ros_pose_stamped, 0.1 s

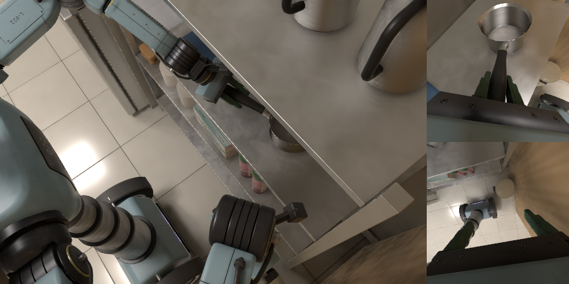R 304 -379 264, 0 0 -100, 0 -100 0, 110. L 554 -44 69, 42 -54 -73, -90 -35 -27, 31. Camera 267 -439 908, 16 37 -92, 80 -59 -10
right_pose: {position: {x: 0.3042, y: -0.3793, z: 0.2636}, orientation: {x: -1.000, y: 0.000, z: 0.000, w: 0.000}}
right_gripper: {position: 0.1100}
left_pose: {position: {x: 0.5540, y: -0.0445, z: 0.0685}, orientation: {x: 0.740, y: -0.563, z: 0.357, w: 0.092}}
left_gripper: {position: 0.0314}

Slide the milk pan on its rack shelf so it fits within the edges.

right_pose: {position: {x: 0.3045, y: -0.3794, z: 0.2636}, orientation: {x: -1.000, y: 0.000, z: 0.000, w: 0.000}}
left_pose: {position: {x: 0.5540, y: -0.0445, z: 0.0676}, orientation: {x: 0.738, y: -0.565, z: 0.358, w: 0.088}}
left_gripper: {position: 0.0584}
